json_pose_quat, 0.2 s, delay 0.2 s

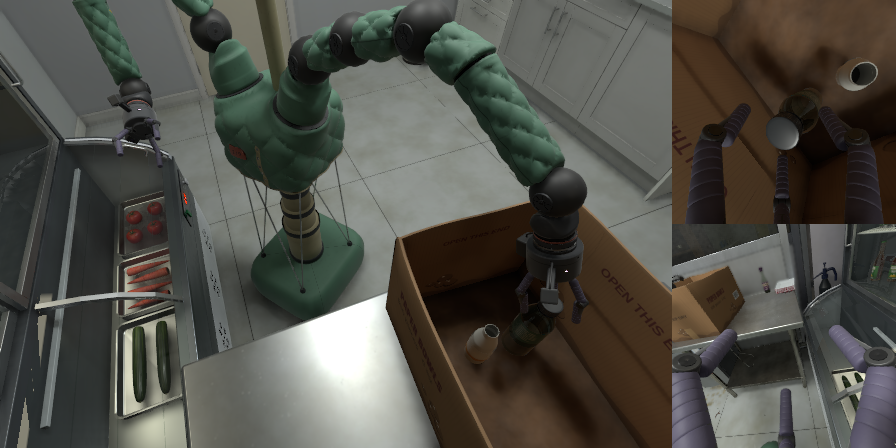R 425 -69 264, 57 80 -17, 81 -50 32, 102. L 275 896 205, 16 37 -92, 59 -78 -21, 82. Camera 733 749 852, -50 -37 -78, -55 83 -5
{"right": {"position": [0.425, -0.069, 0.264], "rotation": [0.199, -0.613, -0.458, -0.612], "gripper": 0.102}, "left": {"position": [0.275, 0.896, 0.205], "rotation": [0.154, -0.934, -0.294, -0.135], "gripper": 0.082}}

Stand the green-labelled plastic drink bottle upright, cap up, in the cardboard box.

{"left": {"position": [0.275, 0.896, 0.206], "rotation": [0.151, -0.934, -0.295, -0.138], "gripper": 0.102}}
